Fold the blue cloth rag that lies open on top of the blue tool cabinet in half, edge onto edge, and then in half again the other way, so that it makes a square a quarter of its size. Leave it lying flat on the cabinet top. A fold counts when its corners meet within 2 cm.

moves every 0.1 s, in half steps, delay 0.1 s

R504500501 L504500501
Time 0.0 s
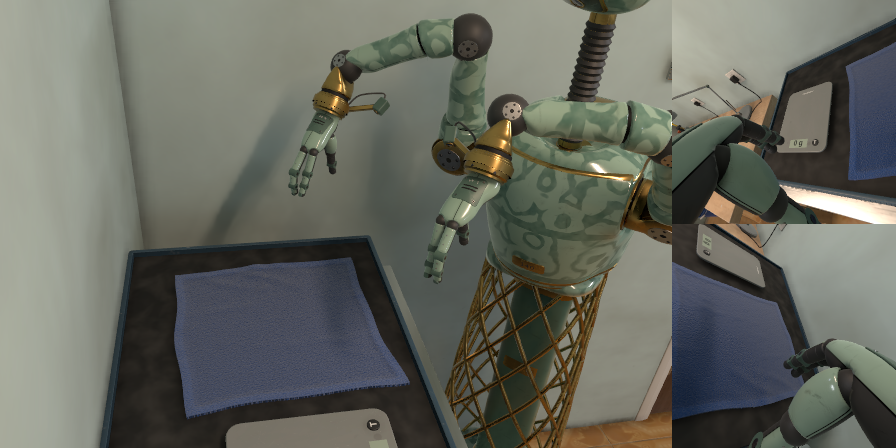C533 R500635496500600500444500417080t513490603i518589604m503590605e560572504 L547624427500600500556500583081t513510603i518411604m503411605e617583440

Lm500501500
Li498500500m500516499
Li496500500m500537488
Li496500500m501548468
Li497500500m502537463
Lm502518471
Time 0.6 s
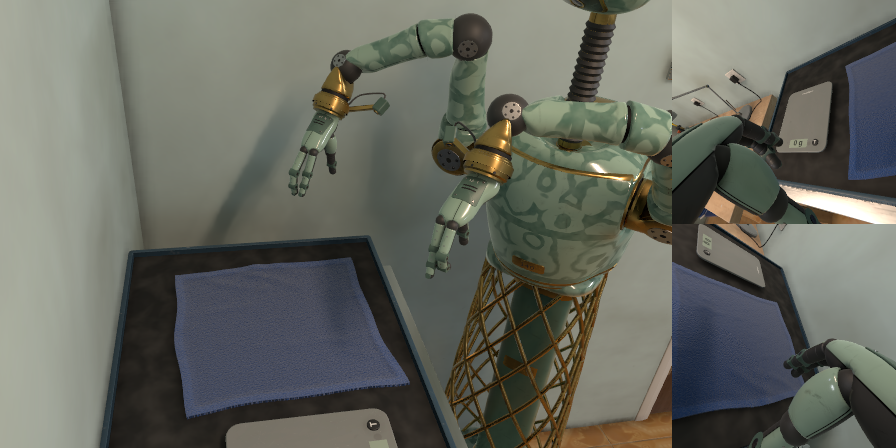C533 R500635496500600500444500417080t513490603i518589604m503590605e560572504 L547624427500600500556500583070t513510603i515411604m504446594e617583440

Lm501505487
Lm500502494
Lm500500496
Rm500499500
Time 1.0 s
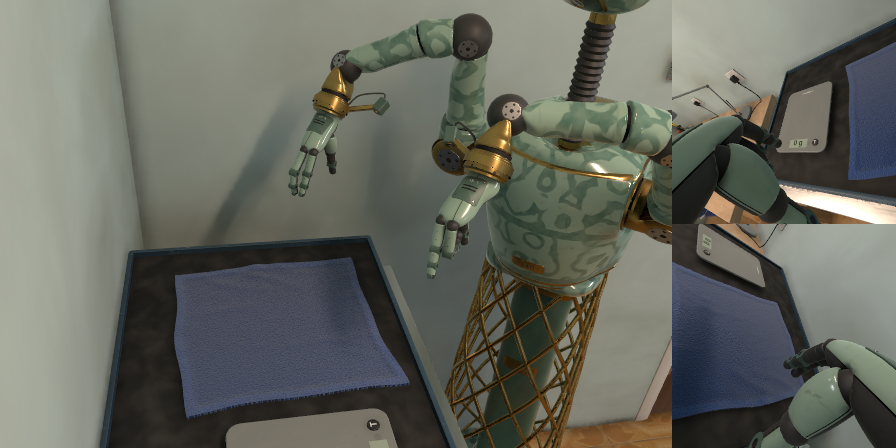C533 R500635496500600500444500417080t513490603i518589604m503590605e560572504 L547624427500600500556500583061t513511603i513411604m505464566e617583440

Ri498500500m500484499
Ri496500500m500463488
Ri496500500m501452468
Ri497500500m502463463
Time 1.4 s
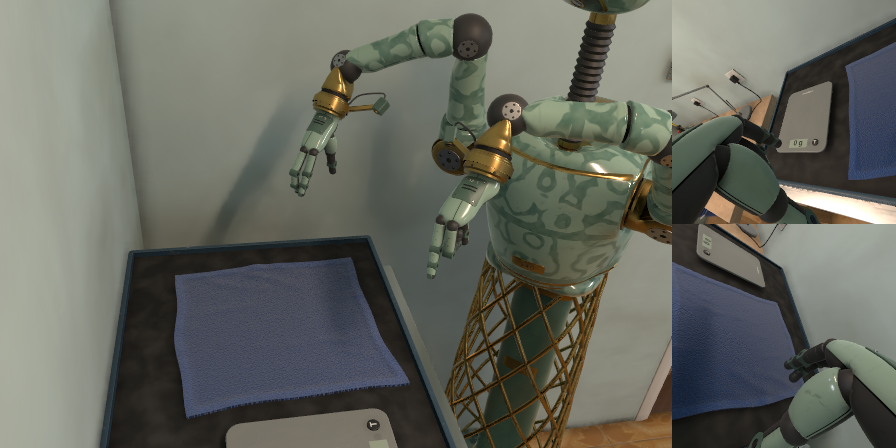C533 R500635496500600500444500417074t513490603i515589604m503564600e560572504 L547624427500600500556500583061t513511603i513411604m505463563e617583440

Rm502482471
Rm501495487
Rm500498494
Rt500501500m500500496 Lt500499500
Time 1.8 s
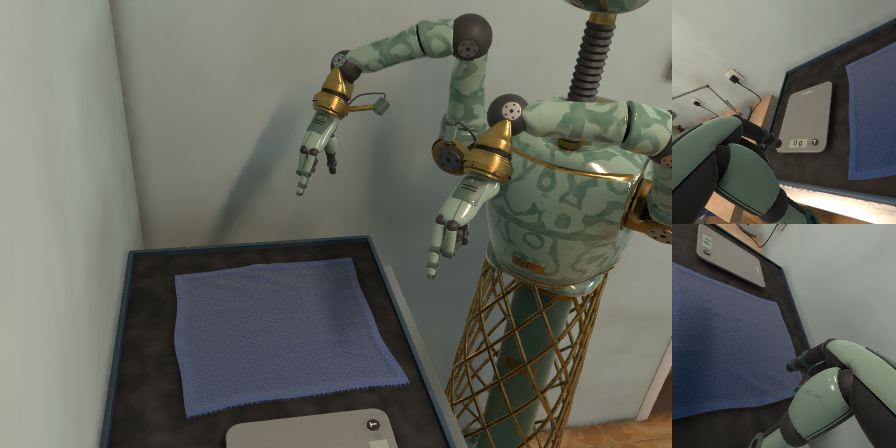C533 R500635496500600500444500417061t513489603i513589604m505537567e560572504 L547624427500600500556500583061t513511603i513411604m505463563e617583440

R509506496497496497500t500509501i499492501 L498512498500504502500t500491501i499508501
R518518492494490492500t500512501i500489501e479506491 L487532493501510504500t500489501i500511501
R526532485491484486500t500515501i500487501e467510482 L476550488503516507500t500485501i500513501
R531542480488480481500t500513500i500487500e455514480 L469562485502522509500t500487500i500513500
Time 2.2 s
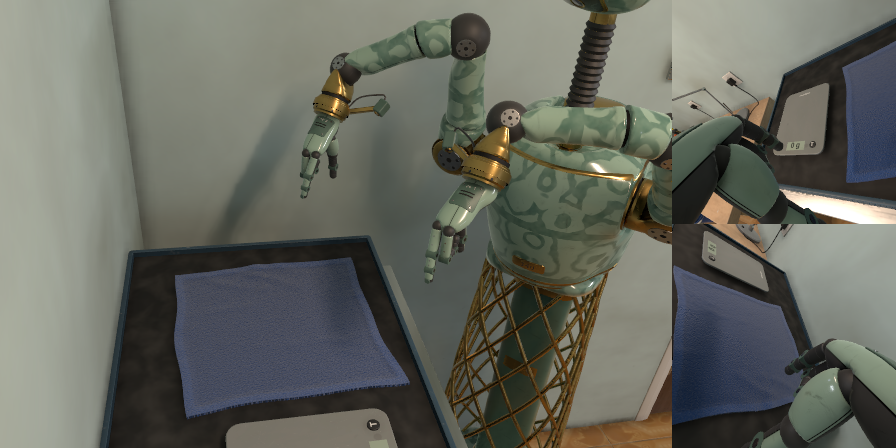C533 R502637495503600498447499415050t513496604i513582605m505537563e558572504 L545627426499600500559500581051t513504604i513418605m505463563e616585439

R533548481486478480500t500512500i500487500e450518478 L465570484502524509500t500488500i500513500
R533552481488478481500t500513500i500488500e446524477 L467576484502522509500t500487500i500512500
R531552482489482483500t500502500i500498500e449524482 L470574487502520509500t500498500i500502500
R530550486490486488500t500509499i500493499m500500498e455522492 L474572488503516507500t500491499i500507499m500500498
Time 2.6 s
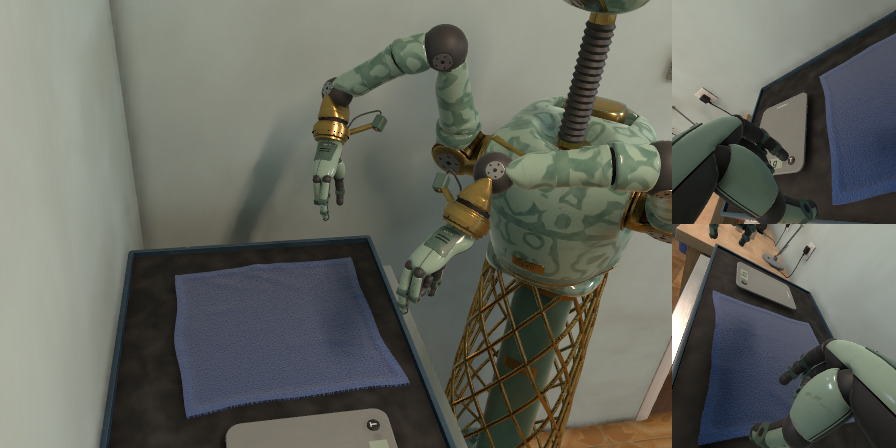C533 R509649490520598490462498407025t513513605i513565605m505537563e546577499 L536645422493600503573503568026t513487605i513435605m505463563e612594431

R527544490492488490500t500501500i500496500m500500499 L480564489501512504500t500499500i500504500m500500499
R520538492494490492500t500503500 L485554493499510504500t500497500
R513526495497494495500m500500501 L493534496499508504500t500497500i500503500m500500501
Rt501512498i501489498m500500499 L498514500t501491499i501508499m500501500
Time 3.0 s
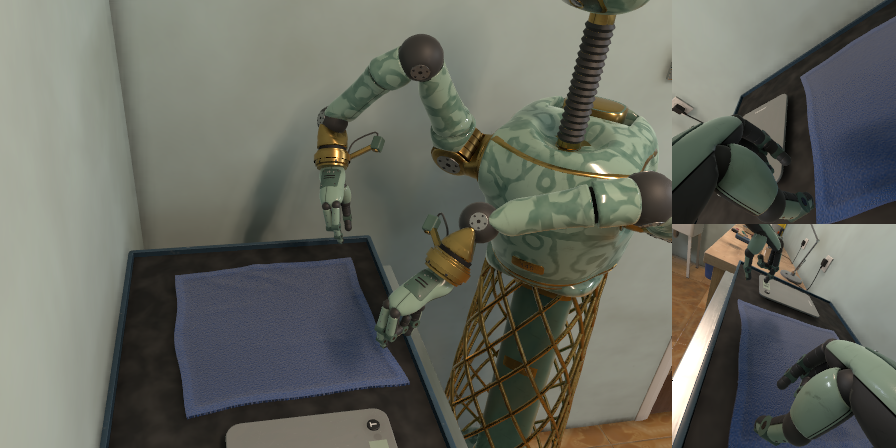C533 R513657487527595486469495405021t513516604i513561605m505537562e540580500 L531657420490599505578505562021t513484604i513439605m505463562e608600429

Rt500503500i500498500m500500501 Lt501480495i502518495m500500497
Rt500508499i500492499m500500499 Lt500498500i500502500m500500501
Rt499497501i499504501m500500501 Lt499505501i499494501m500500501
Lm500500502
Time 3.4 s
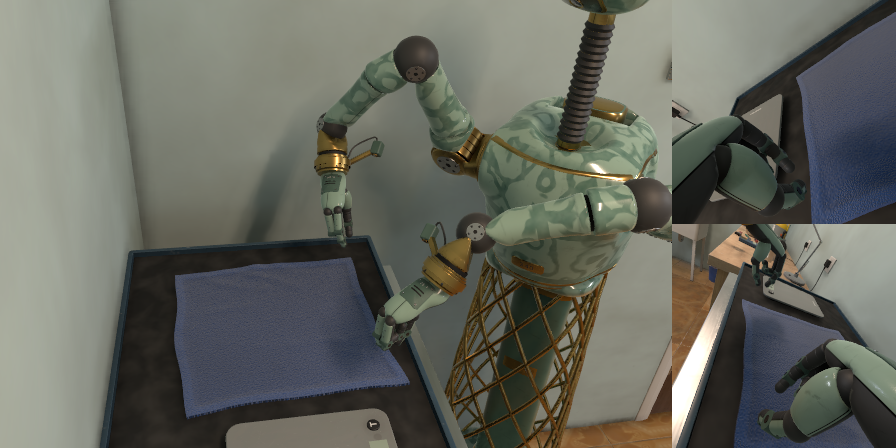C533 R514659487528595487470495405012t513522604i513556605m505537562e539580500 L530659420490599505579505561002t514471602i514451603m505464560e608602428

hold
R504500501t500498500 L508500502
R506500501
L506498501
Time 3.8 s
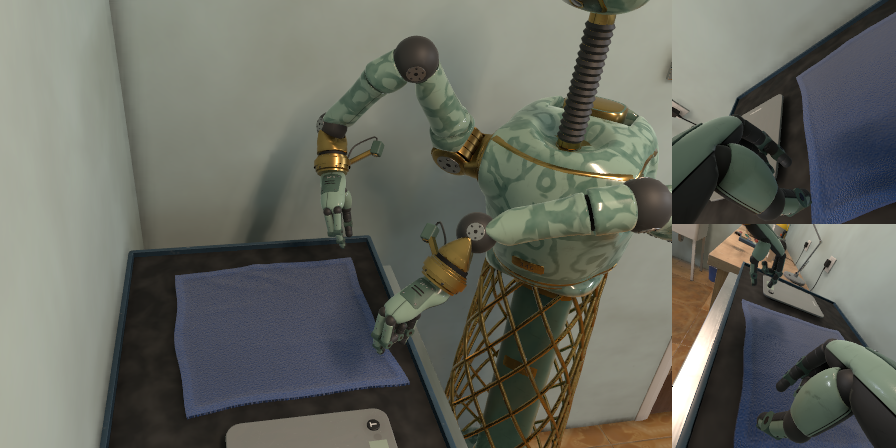C533 R514659487528595487470495405016t512519605i513559605m505537562e539580500 L530659420490599505579505561017t512481604i513440605m505464562e608601428

hold
hold
R502526502 L504526501
R502552502 L504552501
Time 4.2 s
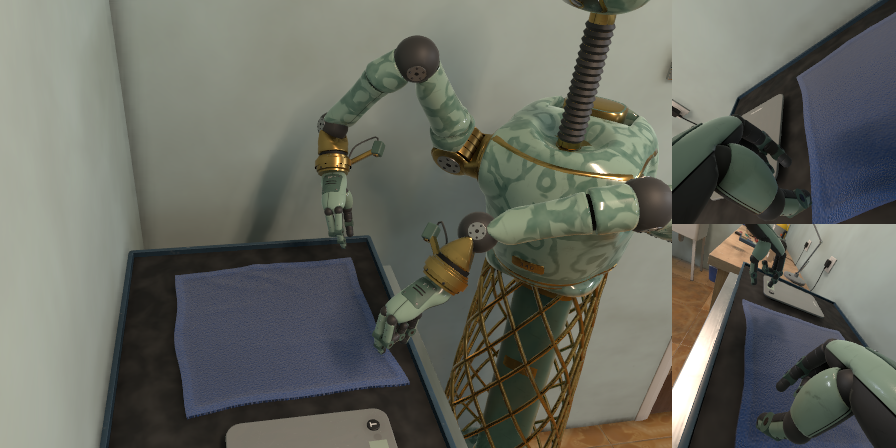C533 R514659487528595487470495405016t513519604i513559605m505537562e539580500 L530658420490599505579505561017t512481604i513440605m505464562e608601428

R502558502e453534500 L502560502
R502552500e458534497 L503554503
R504542501e467528499 L506542501
R506528501e477522501 L506530501
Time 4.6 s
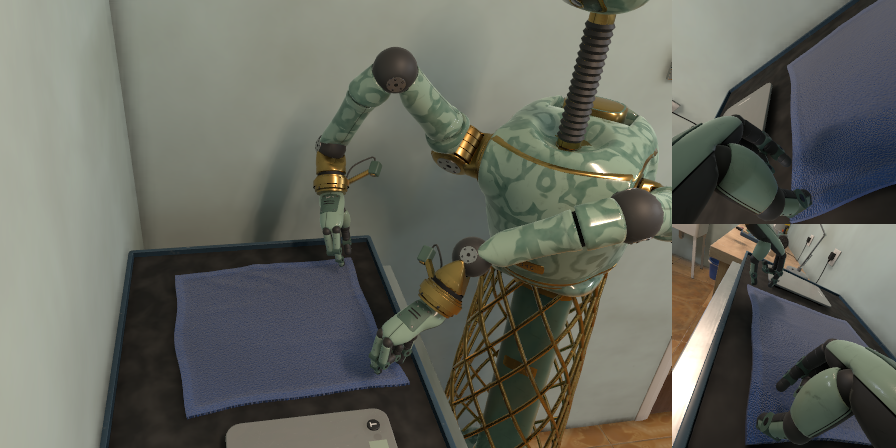C533 R514670487528595486470495405016t513519604i513559605m505537562e530586501 L530670420490599505579505561017t512481604i513440605m505464562e605606428

R506512501e488514499 L505516503
R504508501
hold
Rt499497501
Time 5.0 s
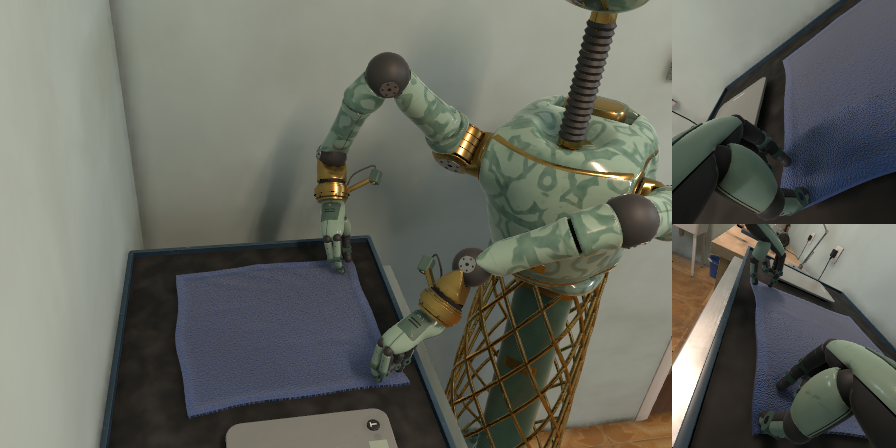C533 R514673488528595487470495405014t513521604i513560605m505537562e528588501 L531673420489599505579506561014t513479604i513440605m505464562e605608428

R502506498t499501501i500495500 Lt500499501i500503500
Rt499503501 Lt500497501
Ri500494500 Li500504500
Rt499504500i500494500 L500508498t500496500i500504500
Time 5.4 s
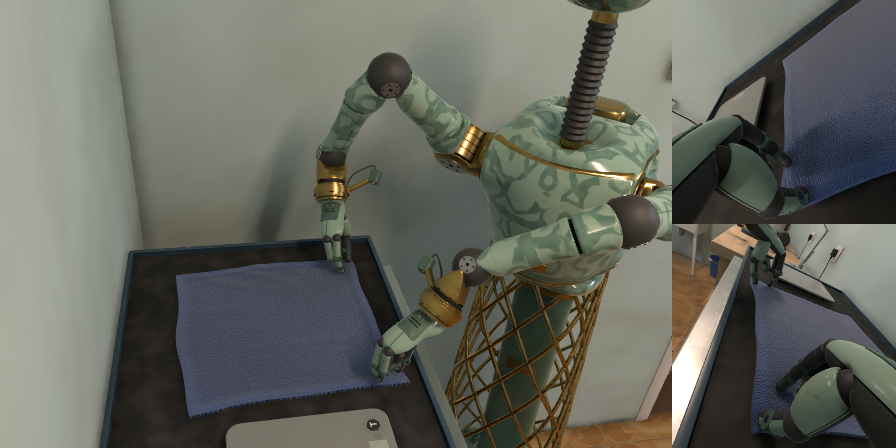C533 R514673488528595487470496405012t514523604i513557606m505537562e528588500 L531673421490599505579505561012t512477604i513442605m505464562e604609428

Rt499504500i500494500 Lt501496500i500504500
Rt499504500i501493500 Lt501496500i500504500
Rt499504500i501492499 Lt500496500i500504500
Rt498504500i501491499 L498508498500500500500t500496500i500504500
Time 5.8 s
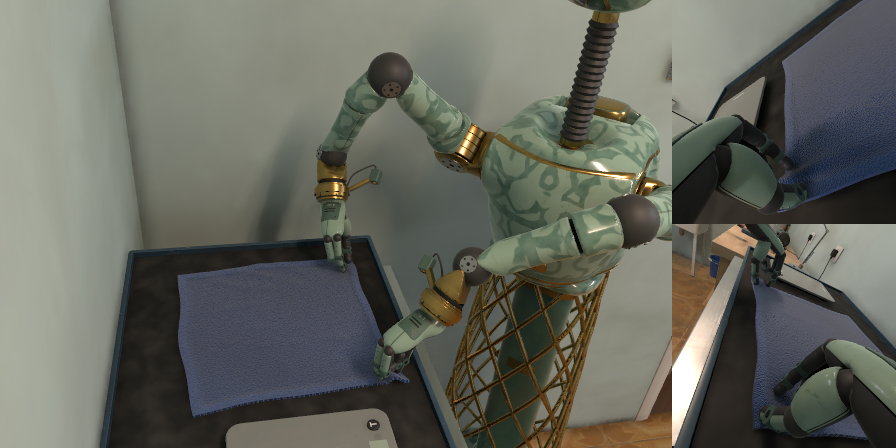C533 R514673488528595487470495405006t514526604i513553606m505537562e528588500 L531673421489599505579505561008t513475604i513445605m505464562e604609428

Rt498504500i501492499 Lt499496500i500504500
Rt498504500i501493499 Lt499496500i500505500
Rt498504500i500497499 Lt499496500i500505500
Rt498505500i500498499 Lt499495500i500505500
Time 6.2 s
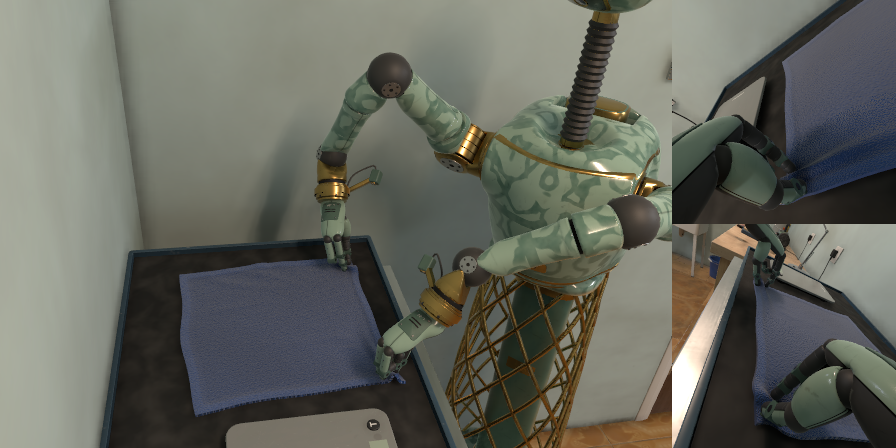C533 R514673488528595487470495405000t514530605i514547606m505537562e528588501 L531673421489599505579505561002t513471605i513450606m505464562e604609428

Rt498505500 L501508496t499500500i501506500
Rt499501499i501496499 Li501506499
Rt499507497i502489497m500500499 Li501507498
Rt499513495i503482494m500500497 Li501507498
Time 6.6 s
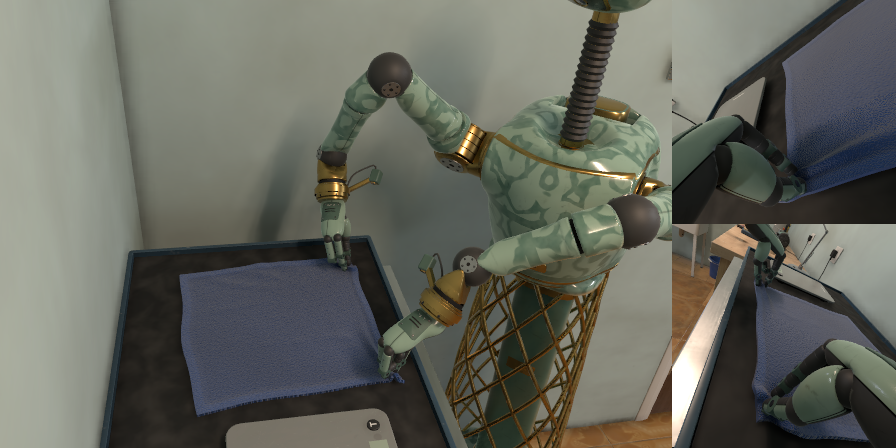C533 R514673488528595486470495405000t515533605i513548606m505537562e528588501 L531673421489599505579505561000t514471605i514454606m505464562e604609428

Rt500517494i503480492 Lt500494498
R502506500500500500500t500516494m500500497 L502508498t500487496i502511496m500500498
Ri503481492m500500497 Lt501482494i503517493m500500497
Rt500516493 Lt501481493i503517492
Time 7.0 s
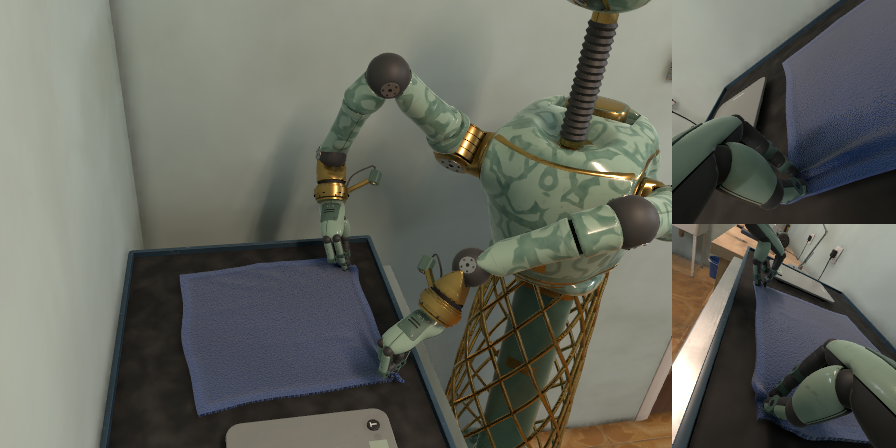C533 R514674488528595486470495405000t515534604i514546606m505537560e528588501 L530673421489599505579505561000t514471605i514456606m505464562e604609428

Rm500500497 Lm500500497
R502506498 Lm500500497
R503506497m500500498
R503506495m500500498 L500506500m500500497
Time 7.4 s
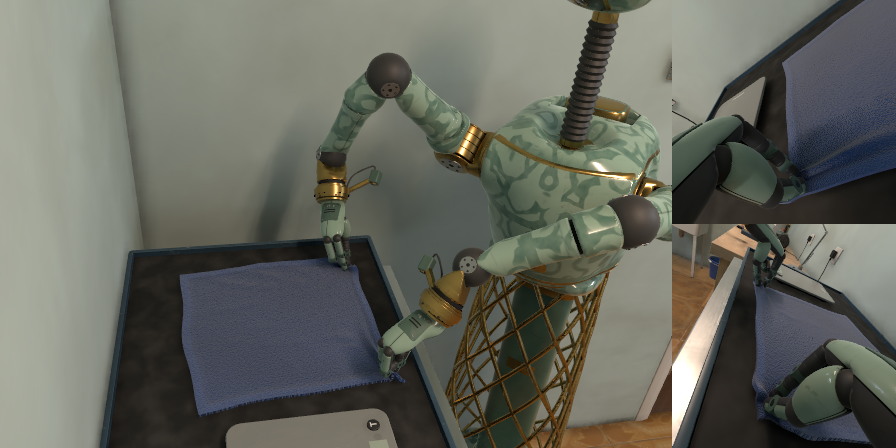C533 R514673487528595486470495405000t515534604i514545606m505537556e528588501 L531673421489599505579505561000t514470605i515456606m505463557e604609428

R503506495m500500498
R503506495i503481492m500500498 L500508502m500500497
R503506495m500501498
R503506495
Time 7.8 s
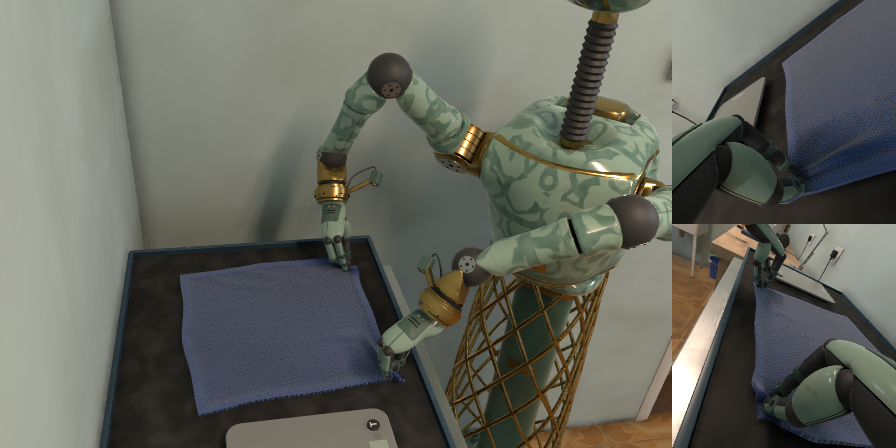C533 R514674486528595486470495405000t515533604i514545606m505537553e528588500 L530673421489599505579505561000t514470604i515456606m505463554e604609428

R503506495 L500506502m500499499
Lm500499499
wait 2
R502504498
R500492498 L500494500
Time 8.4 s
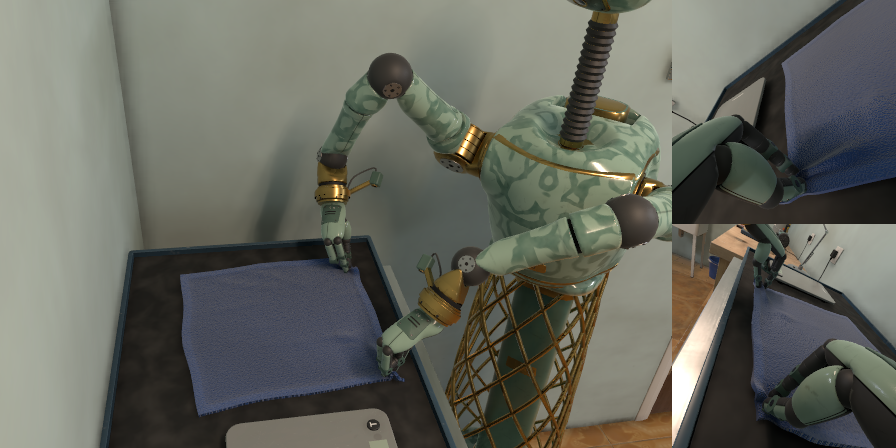C533 R514673486528595486470495405000t515533604i515544606m505538553e528588500 L530673421489599505579505561000t514470604i515456606m505462553e604609428

R498478498 L498478500
R498464500 L496464499
R502458502 L502458502
R505470503 L507470504
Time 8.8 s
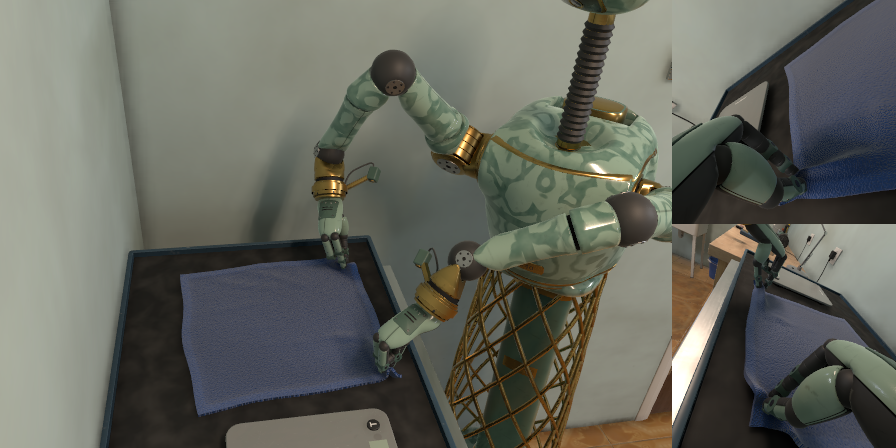C533 R513670485528595487470496405000t515533604i515544606m505538553e532585500 L529670420490599505579505561000t514470604i515456606m505462553e605607428

L507488506
hold
L502502500
hold
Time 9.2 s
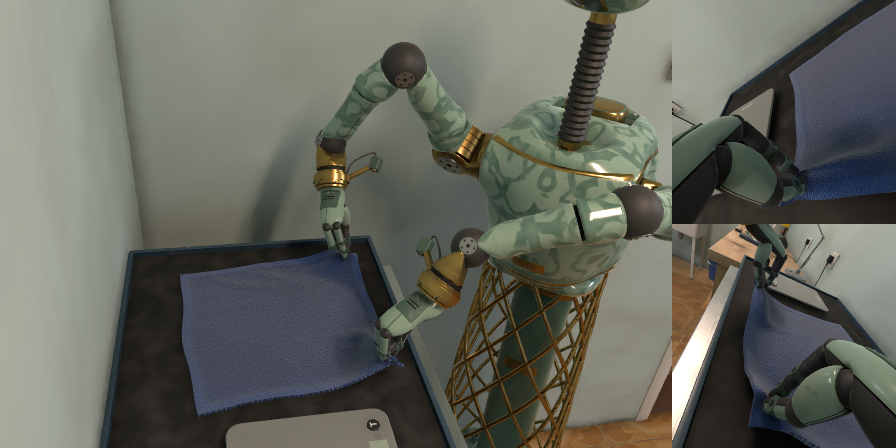C533 R513666485528595486470495405000t515533604i515544606m505538553e534583500 L529665421490599505579505561000t514470604i515456606m505462553e605605429

hold
hold
L506500501
hold
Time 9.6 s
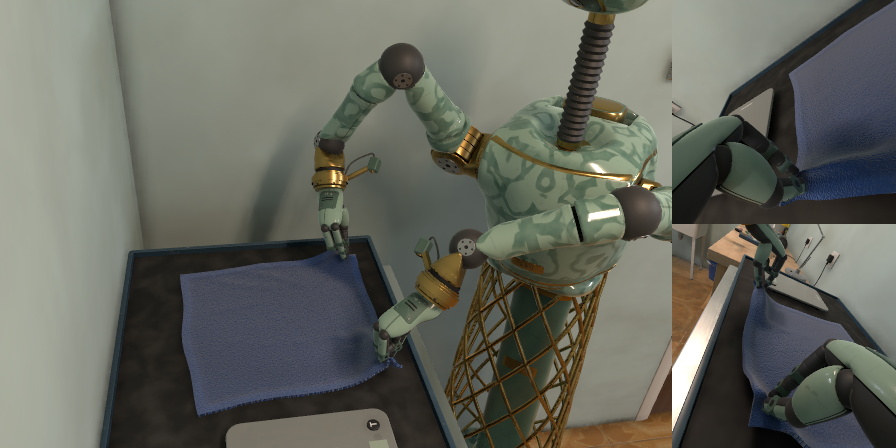C533 R513666485528595486470495405000t515533604i515544606m505538553e534583500 L529666421490599505579505561000t514470604i515456606m505462553e606605429

hold
L504502501
hold
R510486502 L512488503502500502500
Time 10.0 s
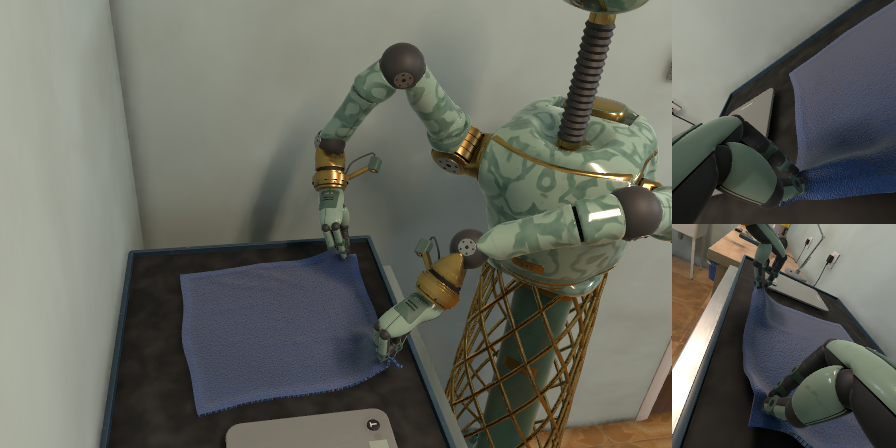C533 R513666485528595486470495405000t515533604i515544606m505538553e534583500 L529666421490599505579505561000t514470604i515456606m505462553e605605429

R523464507500500498500e528484492 L525464508503500505500
R536442512499500496500e546476494 L541444511505498507500
R550432515499498494500e560470499 L552432514506498510500
R556432517500498492500e561476491 L558432517508498512500
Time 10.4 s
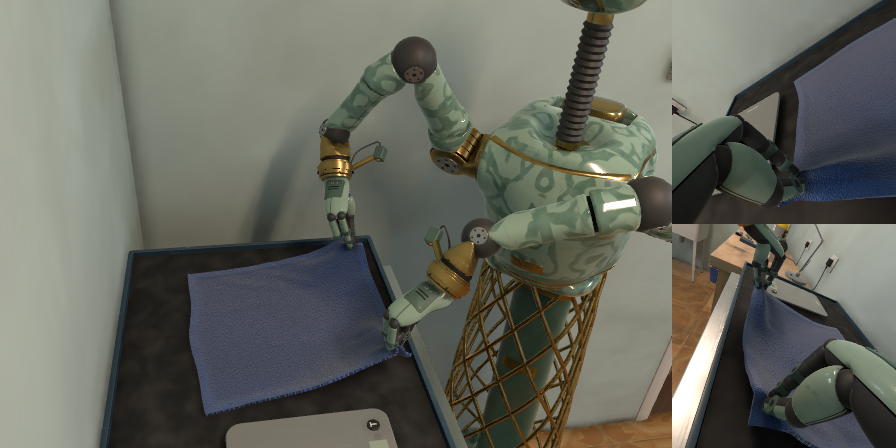C533 R517659486530595486470495405000t515533604i515544606m505538553e541579500 L532659422487599507579506561000t514470604i515456606m505462553e611599427

R556438517500500492500e556488480 L557440519509498514500
R550450515500498492500e546496480 L552452516509498514500
R542462514500498492500e533502481 L544464512510500512500
R530476511499500494500e520504482 L530476511506500508500
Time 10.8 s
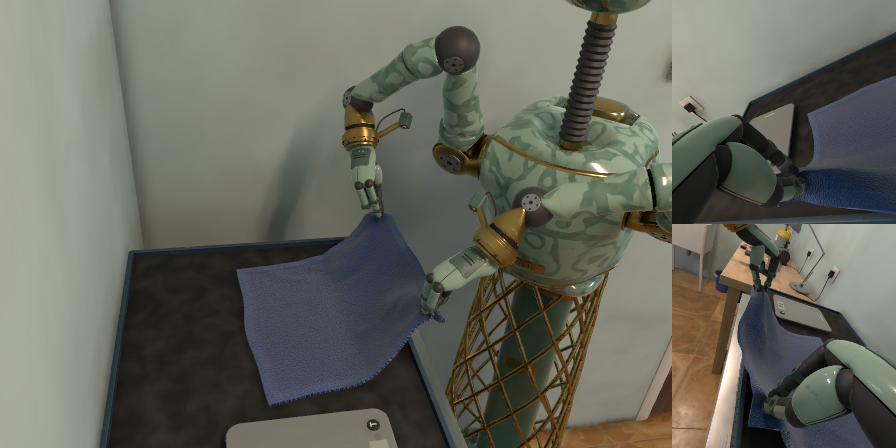C533 R529645490534593486471497404000t515533604i515544606m505538553e555575497 L544645425476596512577511563000t514470604i515456606m505462553e626590426

R515490505
L503498503
hold
hold
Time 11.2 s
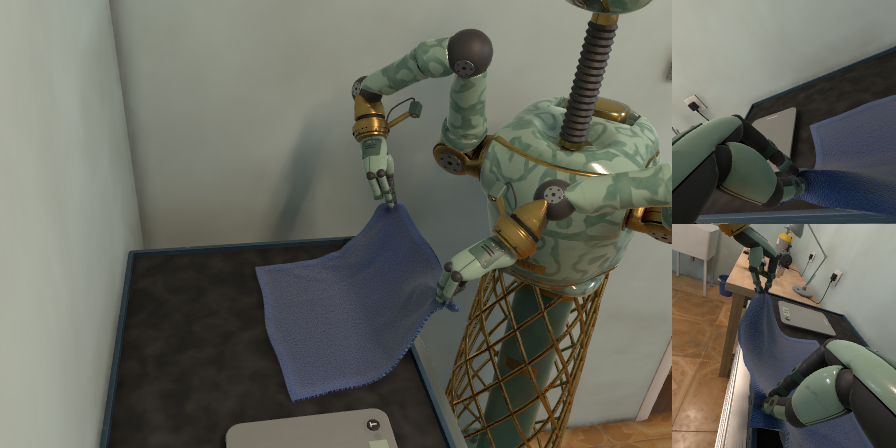C533 R533642491537592486470497404000t515533604i515544606m505538553e558575495 L548642427473595515576512563000t514470604i515456606m505462553e631589425

hold
hold
hold
hold
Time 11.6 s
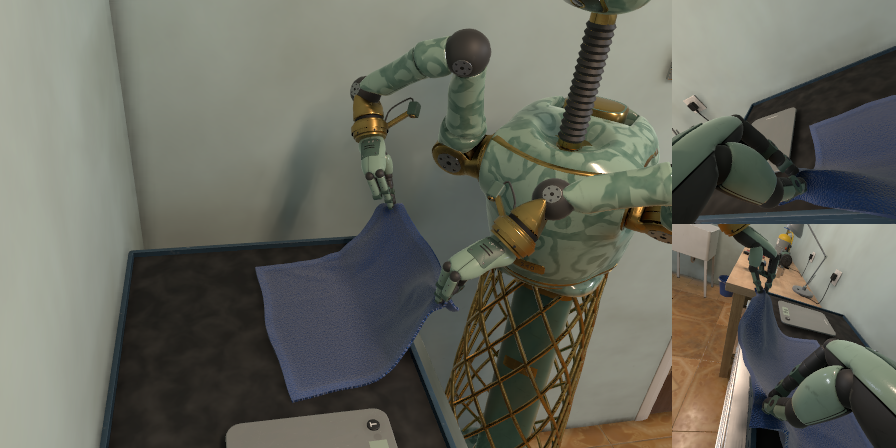C533 R532642491537592486471497404000t515533604i515544606m505538553e558575495 L547642427473595515576512563000t514470604i515456606m505462553e631589425

R504500501
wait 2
R479502495501500504500 L483504494498498508500
R453504489504500509500 L461508489498494516500
R438510484506498512500 L448512486498492520500
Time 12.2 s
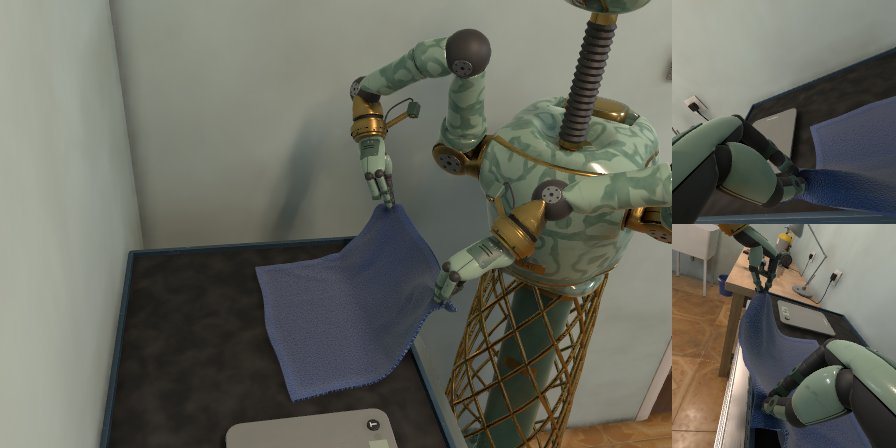C533 R531642491536592486471497404000t515533604i515544606m505538553e557576495 L546642426471595514576514564000t514470604i515456606m505462553e630589425

R430514482505500513500 L444516485497492522500
R428520482503500513500e454522487 L443524487499494522500
R432526483502500511500e448526486 L445528488499494520500
R438534484503500507500e444530492 L450534487500496516500
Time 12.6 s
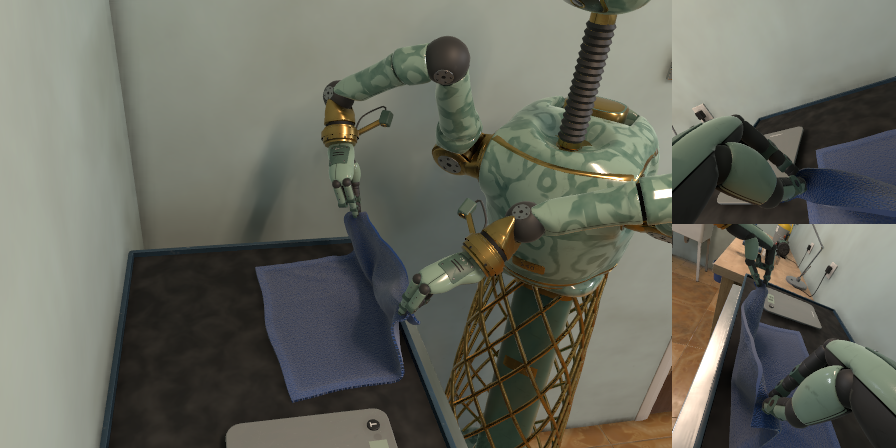C533 R513646486528596491472499404000t515533604i515544606m505538553e545580493 L531647422455588511568526568000t514470604i515456606m505462553e618598423

R441540487e442534495 L452538487503496515500
R443544487e441540497 L454540487503496515500
R443546487502500502500 L456540486503498515500
R449542489 L461536489503498513500
